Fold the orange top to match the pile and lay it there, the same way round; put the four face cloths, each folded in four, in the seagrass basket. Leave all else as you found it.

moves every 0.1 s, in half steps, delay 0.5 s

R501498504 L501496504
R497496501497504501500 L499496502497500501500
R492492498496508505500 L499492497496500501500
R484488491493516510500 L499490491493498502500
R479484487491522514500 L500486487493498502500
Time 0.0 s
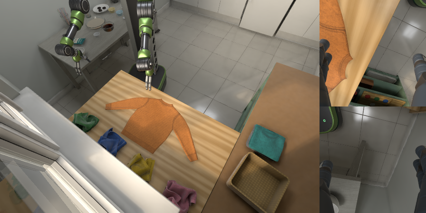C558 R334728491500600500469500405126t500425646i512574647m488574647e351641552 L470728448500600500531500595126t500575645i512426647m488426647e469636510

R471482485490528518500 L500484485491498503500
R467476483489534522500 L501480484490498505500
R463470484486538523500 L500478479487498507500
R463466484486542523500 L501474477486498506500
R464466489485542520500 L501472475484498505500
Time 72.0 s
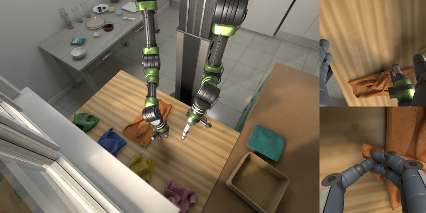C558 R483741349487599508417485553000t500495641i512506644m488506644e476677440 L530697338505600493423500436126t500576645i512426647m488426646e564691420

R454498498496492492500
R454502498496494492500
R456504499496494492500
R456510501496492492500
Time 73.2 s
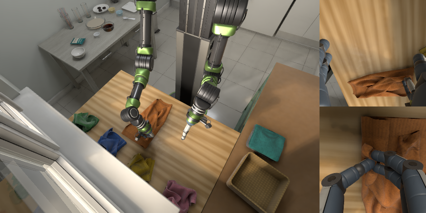C558 R463741347501600499409501542000t500495641i512506644m488506644e465676439 L530697338505600493423500436126t500576645i512426647m488426646e564691420

R489512503
hold
hold
hold
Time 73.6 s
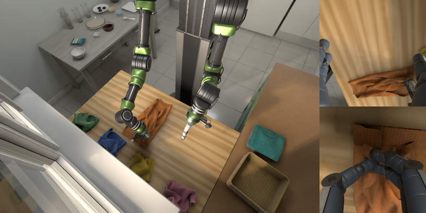C558 R458745347506600497408506538000t500495641i512506644m488506644e461673437 L530697338505600493423500436126t500576645i512426647m488426646e564691420

hold
hold
hold
R499498504
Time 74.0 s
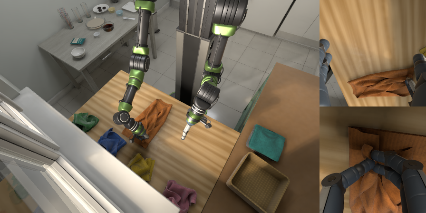C558 R456747347509600497407509536000t500495641i512506644m488506644e459671435 L530697338505600493423500436126t500576645i512426647m488426646e564691420

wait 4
R501498503497500501500t500510495i500491496m500491496
Rt500501500i500499500m500499500
R503500503t500489503i500510502m500510502
R501498503500502500500t500485504i500513502m500513502
R501498503t500485504i500513502m500513502
Rt500492502i500507501m500507501
Rt500498501
Rt500496500i500504500m500504500
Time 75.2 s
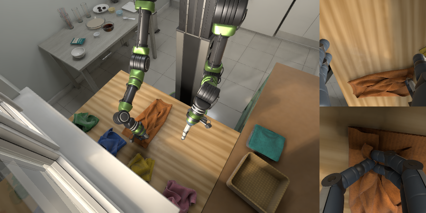C558 R456747347508600496407509536000t500494641i512506644m488506644e459672436 L530697338505600493423500436126t500576645i512426647m488426646e564691420

R501496503
R501494503i500504500m500504500
R499492502t500496500i500505500m500505500
R499488502
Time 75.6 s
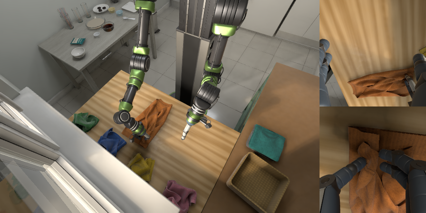C558 R456747347508600496407509536022t500480646i512519646m488519646e459672436 L530697338505600493423500436126t500576645i512426647m488426646e564691420

R499478502499502502500
R501466503499504502500m500501500
R501452503501506503500
R501442504501508504500
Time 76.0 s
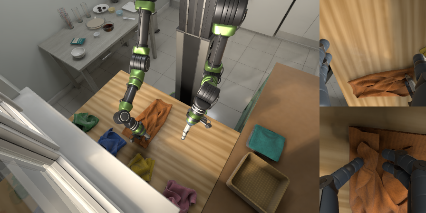C558 R456747347508600496407509536030t500476646i512523646m488523646e459672436 L530697338505600493423500436126t500576645i512426647m488426646e564691420

R501444504501510504500
R498452506500512506500
R492464506498512506500
R484472512498514508500
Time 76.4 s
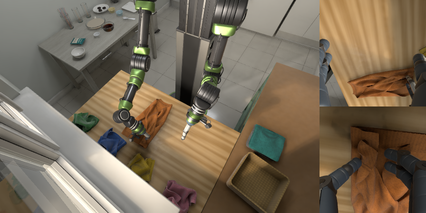C558 R456743347507600496408508538036t500473646i512526646m488526646e460673437 L530697338505600493423500436126t500576645i512426647m488426646e564691420

R473476519496514507500
R463478524494514506500
R452482531494512506500
R446484533494512506500
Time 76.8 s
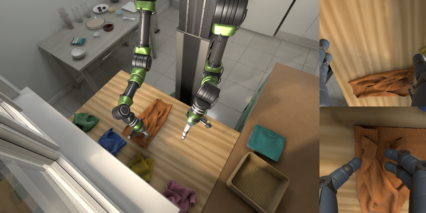C558 R456735347504600496410505543036t500473646i512526646m488526646e461675440 L530697338505600493423500436126t500576645i512426647m488426646e564691420

R436486538496512507500
R428488542496512507500
R422490547496512507500
R420494546494512506500
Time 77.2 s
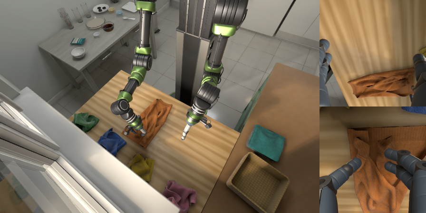C558 R451731350500600493413503550036t500473646i512526646m488526646e462678444 L530697338505600493423500436126t500576645i512426647m488426646e564691420

R430496543496510507500
R443496535496508505500
R466498523
R484498512
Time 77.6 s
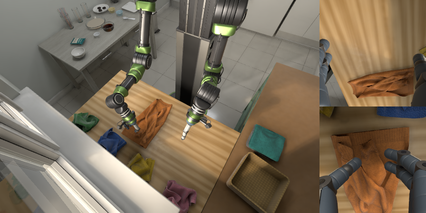C558 R441729356496599491417501556036t500473646i512526646m488526646e460681450 L530697338505600493423500436126t500576645i512426647m488426646e564691420

hold
R499498502
hold
hold
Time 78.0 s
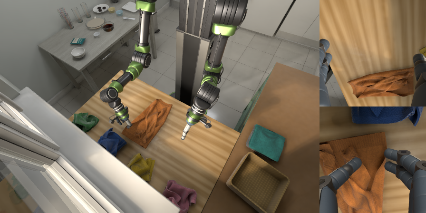C558 R429728362492599488420500560036t500473646i512526646m488526646e458683456 L530697338505600493423500436126t500576645i512426647m488426646e564691420

R497504503
R494512505503498499500
R490522505505498497500
R486528506506498495500
R483534507506496495500
R483536507506496495500
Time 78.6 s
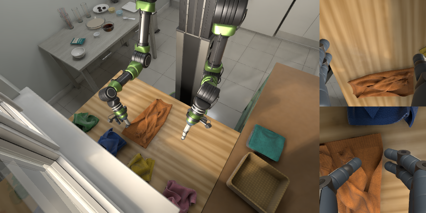C558 R428728363491599488420500561036t500473646i512526646m488526646e458683457 L530697338505600493423500436126t500576645i512426647m488426646e564691420

R485538508508496496500
R487536507508496496500
R488536505508496494500
R490536505508496494500
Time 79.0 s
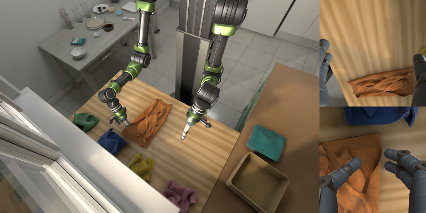C558 R426731363493599490420500560036t500473646i512526646m488526646e457683456 L530697338505600493423500436126t500576645i512426647m488426646e564691420

R491538503
R492538504505498497500
R493538502
R493536502503500497500
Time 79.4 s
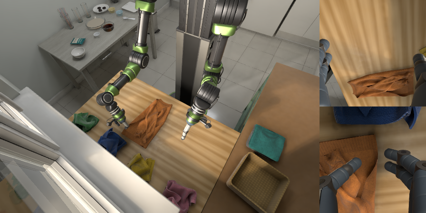C558 R424738364496600494419500558036t500473646i512526646m488526646e454681453 L530697338505600493423500436126t500576645i512426647m488426646e564691420

R494532500
R496526501503500499500
R498518499
R499514502
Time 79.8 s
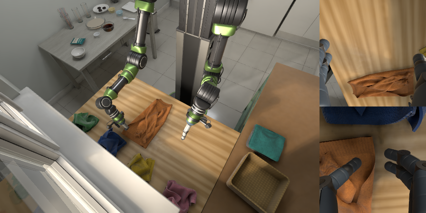C558 R422744365499600498417500556036t500473646i512526646m488526646e452679450 L530697338505600493423500436126t500576645i512426647m488426646e564691420

R501512503
R501510503
hold
Rt500502500i500497500m500497500
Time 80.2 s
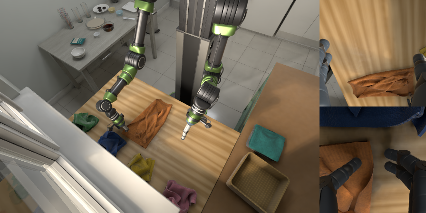C558 R421750365500600500417500556036t500473646i512526646m488526646e450677448 L530697338505600493423500436126t500576645i512426647m488426646e564691420

R504500501t500505499
R504500499t500504500
R507500498t500504499i500498500m500498500
R507498498t500509497i500493498m500493498
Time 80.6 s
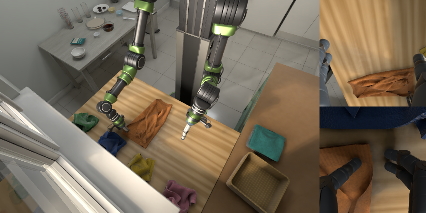C558 R421752365500600500417500556036t500473646i512526646m488526646e450676447 L530697338505600493423500436126t500576645i512426647m488426646e564691420

R507498498t500503500i500496500m500495500
R507498498t500503501i500496501
R507498498t500501502i500498501m500498501
R507498498t500503501i500496501m500496501
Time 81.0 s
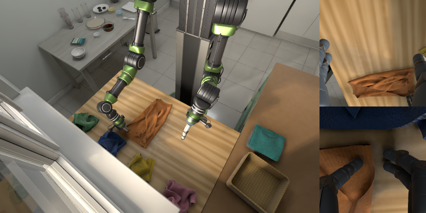C558 R421753364500600500417500556030t500477645i512524646m488524646e450676447 L530697338505600493423500436126t500576645i512426647m488426646e564691420

R507498498t500504500i500495500m500496500
R507500498t500505500i500495500m500495500
R508500496i500494500m500494500
R508500496t500506498i500495499m500495499
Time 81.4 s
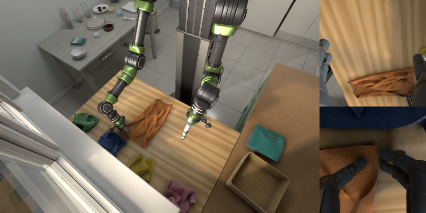C558 R422753364500600500417500556020t500481645i512519646m488519646e450676446 L530697338505600493423500436126t500576645i512426647m488426646e564691420

R507498498t500514494i500489496m500489496
R507498498t500521489i500483492m500483492
hold
Rt500513493i500489495
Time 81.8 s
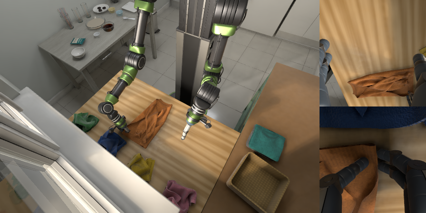C558 R423753363500600500417500556012t500486645i512515647m488515647e450676446 L530697338505600493423500436126t500576645i512426647m488426646e564691420

hold
hold
hold
R504490499501500503500
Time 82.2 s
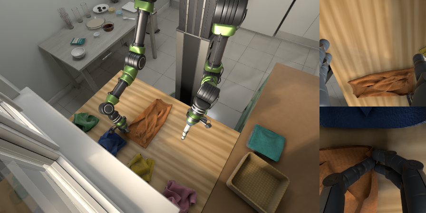C558 R424753362500600500417500556000t500496642i512506644m488507645e451676446 L530697338505600493423500436126t500576645i512426647m488426646e564691420

R508484496504500508500
R513478493505500510500
R515478492507500513500
R517480493508500513500m500487494
R518482491508500513500
R520484490508500513500
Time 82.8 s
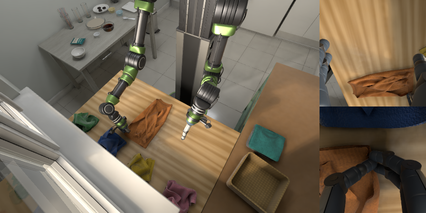C558 R425753362499600501417499556000t500498641i512504643m488507645e451676446 L530697338505600493423500436126t500576645i512426647m488426646e564691420

R521486488509500511500
R521488488509500511500
R521490488507500513500
R523494488507500513500
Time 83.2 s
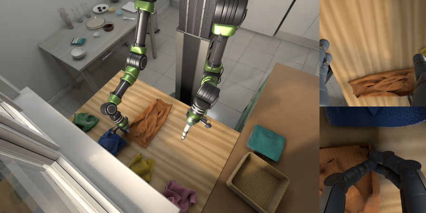C558 R427749361493600504418492556000t500498641i512503643m488507645e453676445 L530697338505600493423500436126t500576645i512426647m488426646e564691420

R523498488507500513500
R520500490509500511500
R520504490509500511500
R518506491508500513500
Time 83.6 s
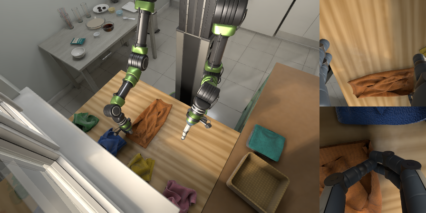C558 R430747359486599510418483555000t500498641i512503643m488507645e456675442 L530697338505600493423500436126t500576645i512426647m488426646e564691420

R518510491507500513500
R514512494507500513500
R513512493507500511500
R507510498506500508500
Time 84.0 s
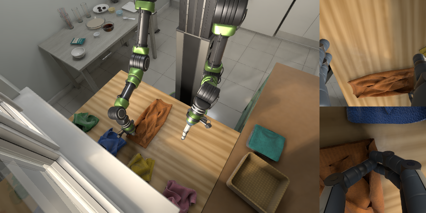C558 R433747357479597514420475554000t500498641i512503643m488507645e458674439 L530697338505600493423500436126t500576645i512426647m488426646e564691420

hold
hold
hold
hold
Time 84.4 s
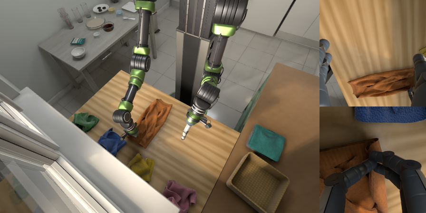C558 R436749355472594518422467553000t500498641i512503643m488507645e460672436 L530697338505600493423500436126t500576645i512426647m488426646e564691420

Rt500510495i500492497m500489495
Rt500502499i500499499m500495498
Rt500492503i500507502m500504501
Rt500487505i500510503m500507502
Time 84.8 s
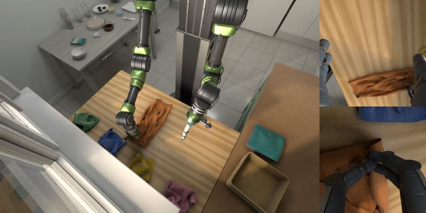C558 R436750354469593521423463552000t500498641i512503643m488507645e461670433 L530697338505600493423500436126t500576645i512426647m488426646e564691420

Rt500486504m500508502
R501498503t500492502
hold
Rm500501500
Rt500497500i500504500m500503500
R499496502m500503500
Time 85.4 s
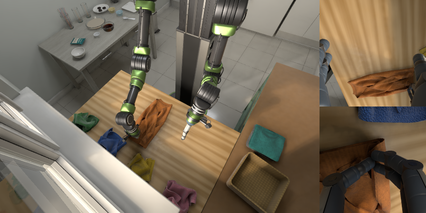C558 R436750354469593521423463552000t500492643i512508645m488509645e461670433 L530697338505600493423500436126t500576645i512426647m488426646e564691420

hold
Ri500502500
R499496502t500496500i500505500m500504500
R499492502i500504500m500504500
R499486502t500494500i500507500m500507500
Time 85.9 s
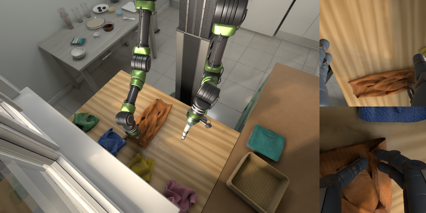C558 R437750354469593521423463552013t500484645i512514647m488515647e461670433 L530697338505600493423500436126t500576645i512426647m488426646e564691420

R501478504
R500472506t500496500m500504500
R497468510497504497500
R493464515495506494500t500498500i500502500m500502500
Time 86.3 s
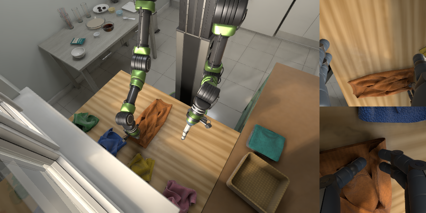C558 R436750354469593521423463552020t500481645i512518647m488518647e461670433 L530697338505600493423500436126t500576645i512426647m488426646e564691420

R491458522494510492500
R489450528492512491500t500498500i500502500m500502500
R491444537491516489500m500502500
R494442544489518488500t500498500i500502500m500502500
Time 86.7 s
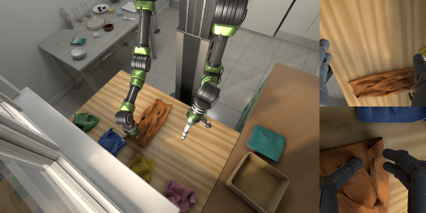C558 R436747354469593521423463552032t500475645i512524647m488524647e461671434 L530697338505600493423500436126t500576645i512426647m488426646e564691420

R501442551488520490500
R505446556487522494500m500501500
R510448562487522496500
R512450569487522496500t500499500i500501500m500501500
